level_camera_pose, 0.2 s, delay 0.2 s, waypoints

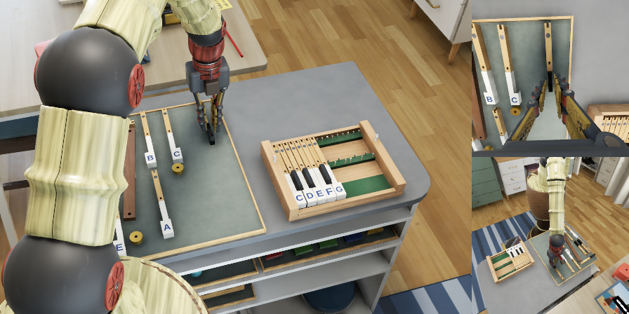R -60 973 976, 0 100 -1, 96 0 28, 17. Base. Camera 1754, 0 75 66, 100 -1 0
R485743494500600499596500528017 B500500500

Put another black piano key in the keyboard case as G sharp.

R485744494499600500596501528017
